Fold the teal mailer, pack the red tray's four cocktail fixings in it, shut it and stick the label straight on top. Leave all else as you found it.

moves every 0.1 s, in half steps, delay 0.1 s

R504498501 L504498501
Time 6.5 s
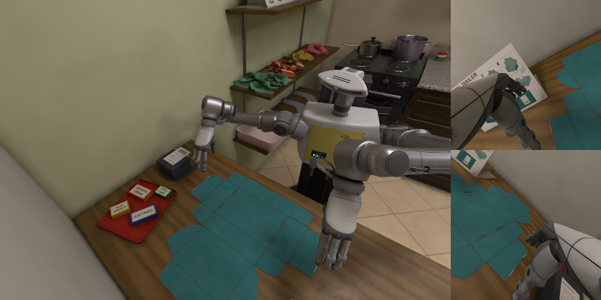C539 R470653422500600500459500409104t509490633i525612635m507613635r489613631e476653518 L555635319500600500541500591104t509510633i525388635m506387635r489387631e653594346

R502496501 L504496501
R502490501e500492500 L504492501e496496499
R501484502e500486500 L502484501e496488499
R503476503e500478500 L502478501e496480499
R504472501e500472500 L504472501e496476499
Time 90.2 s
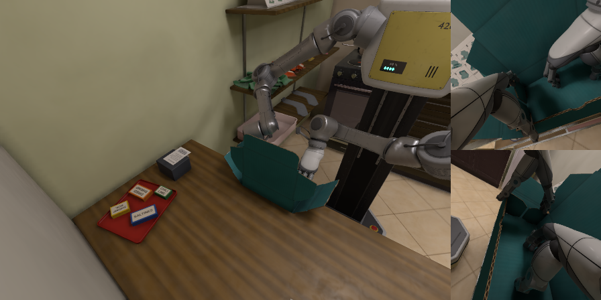C539 R535678411500600499544499410068t512508634i525592635m506592635r489593631e542599512 L567666398501600502551498586104t511495637i525358612m507361614r489357608e636599353

hold
R501486504
R501450504
R499410498i500501500
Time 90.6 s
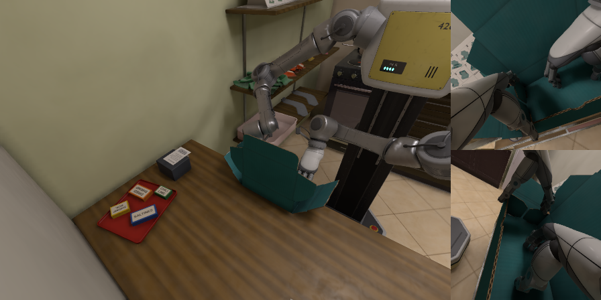C539 R535675411500600499544499410067t512509634i525592635m506592636r489593631e541597513 L566666398501600502551498586104t511494637i525358612m507359614r489357608e636599353

R500390500m500501500 L505506497t501495501
R501384502 Lt501492501
R496390507498500499500 Lt501492501m501503503
R479416521495500496500 Lt501493501
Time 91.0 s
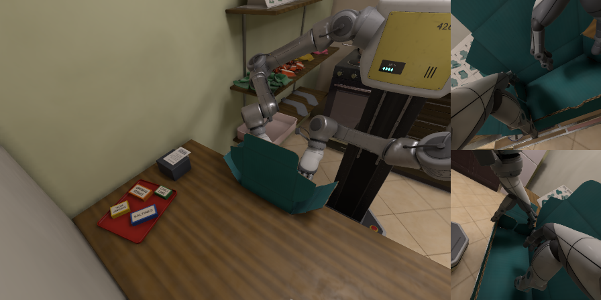C539 R534652412500600498544498410067t512509634i525593635m506593636r489593631e535585518 L567666398501600502551497586104t512489638i525358612m507358614r489357608e636599353

R463442539492500493500 Lt501494500
R444472563488500492500 Lt501494500
R430492579484502491500
R424504588482502490500 Lt501493501
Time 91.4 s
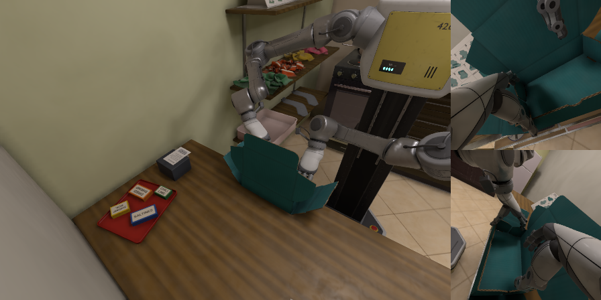C539 R523645423505599489544488411067t512509634i525593635m506593636r489593631e536573528 L567666398502600503551497586104t512487637i525358612m507358613r489357608e636599352

R422506587482502490500 Lt501491501
R424508586482500490500 Lt501491500
R424508586482500490500 Lt501491500
R424508586482500490500 Lt502490501
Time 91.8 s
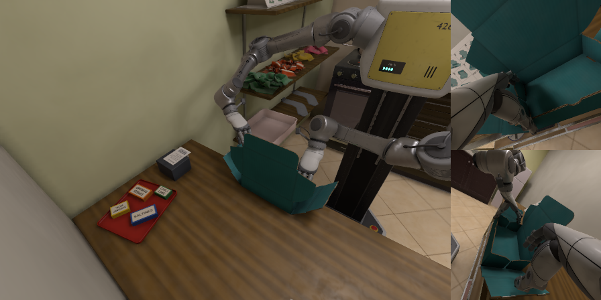C539 R507646440511596475541473413067t512509634i525593635m506593636r489593631e541574535 L567666398502600503551497586104t512485637i525358612m507356613r489357608e636599352

R427508585484500491500 Lt502489501m500506504
R433508578485500494500
R445506567487500494500
R468504538
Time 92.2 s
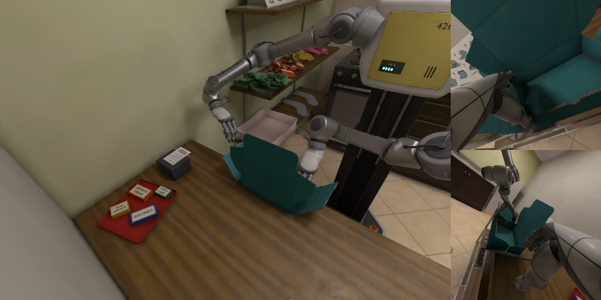C539 R493647456516592463539460417067t512509634i525593635m506593636r489593631e542580533 L567666398502600503551497586104t513482638i525358612m507356613r489357608e636599352

R490502514499500498500
hold
hold
hold
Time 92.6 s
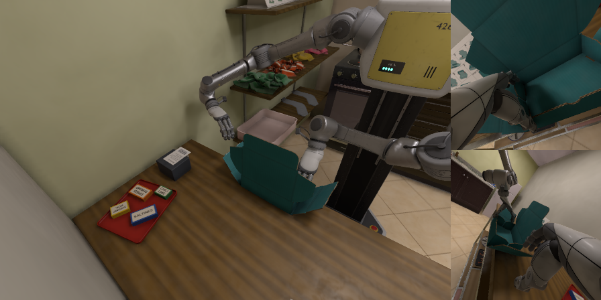C539 R492647458517591463539459418067t512509634i525593635m506593636r489593631e542581532 L567666398502600503551497586104t513482638i525358612m507356613r489357608e636599352

hold
L500504494
L498504491
hold
hold
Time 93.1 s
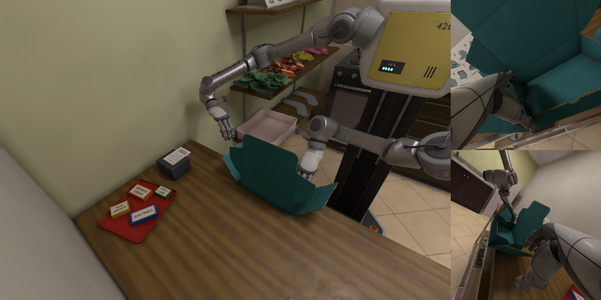C539 R491647458517591463539459417067t512509634i525593635m506593636r489593631e542581532 L566666397502600503551497586104t513480638i525358612m507356613r489357608e636599352

Lt501492500
Lt502490500
Lt502490500
Lt502491500
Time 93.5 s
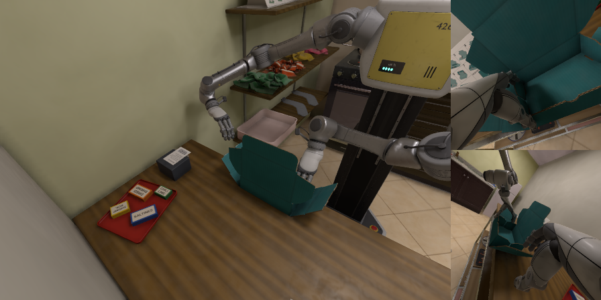C539 R492647458517591463539459417067t512509634i525593635m506593636r489593631e542581532 L566666397502600503551496586103t514476638i525358612m507357613r489357608e636599352

Lt501492500
Lt501492499m500505503
hold
L503502497
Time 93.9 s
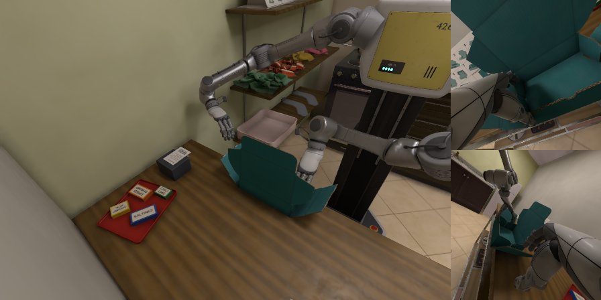C539 R491647458517591463539459417067t512509634i525593635m506593636r489593631e542581532 L566667397502600503551496586098t515471638i525358612m507357613r489357608e636599352

L501502496
L500500494
L500500494
hold
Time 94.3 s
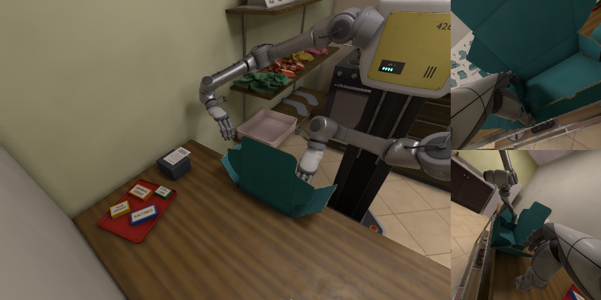C539 R491647458517591463539459417067t512509634i525593635m506593636r489593631e542581532 L566666397502600503551496586098t515471638i525358612m508357613r489357608e636598352

hold
Lt500501500m500501501
Lt496525498m500500501
Lt496525498m500501500
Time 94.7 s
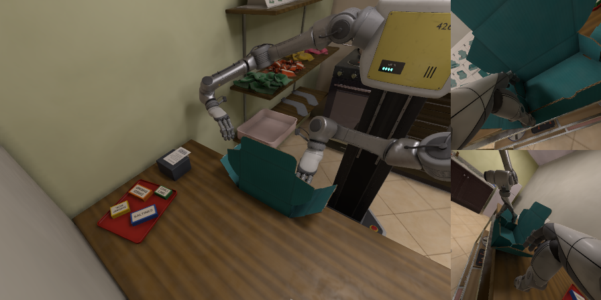C539 R491647458517591463539459417067t512509634i525593635m506593636r489593631e542581532 L566666397502600503551496586104t513478638i525358612m508356613r489357608e636598352

Lt499509499m500501500
Lt499509498
Lt499510498
Lt499507498
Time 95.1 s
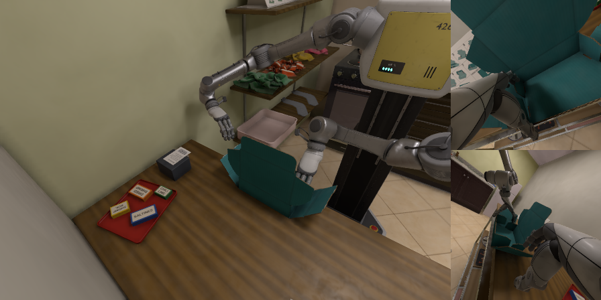C539 R491647458517591463539459417067t512509634i525593635m506593636r489593631e542581532 L566667396502600504551495586104t510499635i525358612m508356612r489357608e637598351

Lt499505499
Lt499505499
hold
Lt500498500
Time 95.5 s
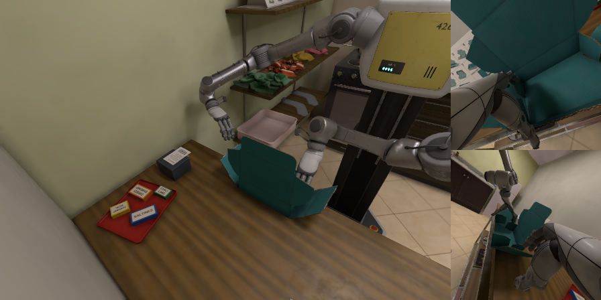C539 R491647458517591463539459417067t512509634i525593635m506593636r489593631e542581532 L566667396502600504551495586104t509506634i525358612m508356612r489357608e637598351

Lt501495501
Lt500497501
Lt499505499
L501498498
